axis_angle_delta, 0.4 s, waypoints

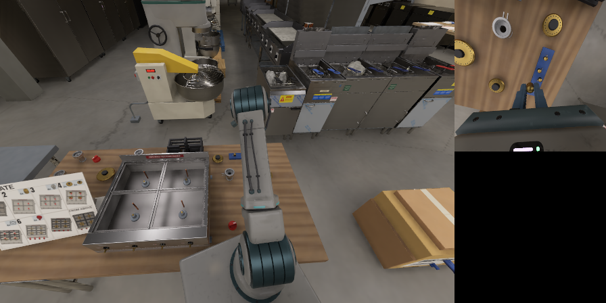R 628 -245 189, 1 1 -100, 100 8 1, 15. Base. Head -21 46. Camera -2 121 855, 64 -25 -72, -36 -93 0

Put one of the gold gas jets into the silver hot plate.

position: -2.4 13.9 1.4; rotation: 0.00 0.01 1.00 28.7; gripper: 0.0
base: 0.0 0.0 0.0
